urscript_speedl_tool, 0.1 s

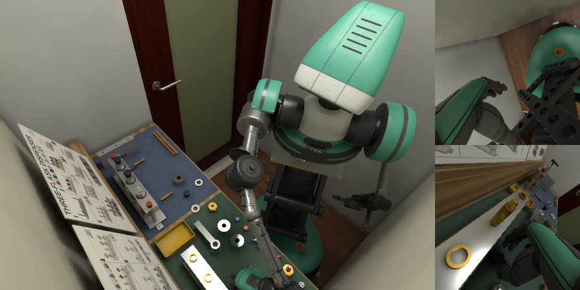R 81 948 209, 0 100 0, -79 0 62, 36, tips 15 21 124, 24 72 126, 6 72 125, -10 40 66, -22 40 59. L 561 1098 616, -59 54 60, -71 -70 -6, 96, tips 15 12 123, 21 -106 124, 4 -106 125, -13 -107 122, -28 -104 102. Base. Camera 1846, 0 76 66, 100 0 0

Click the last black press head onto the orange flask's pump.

speedl(in_tool([0.003, 0.001, 0.050, 0.00, 0.00, 0.00]), a=5) # right
rq_move(182) # right
set_thumb([0.001, 0.012, 0.000]) # right
set_index([0.000, -0.014, 0.000]) # right
set_middle([0.000, -0.009, 0.000]) # right
set_ring([0.000, 0.000, 0.000]) # right
set_little([0.000, 0.000, 0.000]) # right
speedl(in_tool([0.000, 0.000, 0.000, 0.00, 0.00, 0.00]), a=5) # left
rq_move(0) # left
set_thumb([0.000, 0.000, 0.000]) # left
set_index([0.000, 0.000, 0.000]) # left
set_middle([0.000, 0.000, 0.000]) # left
set_ring([0.000, 0.000, 0.000]) # left
set_little([0.000, 0.000, 0.000]) # left
set_base([0.000, 0.000, 0.00])
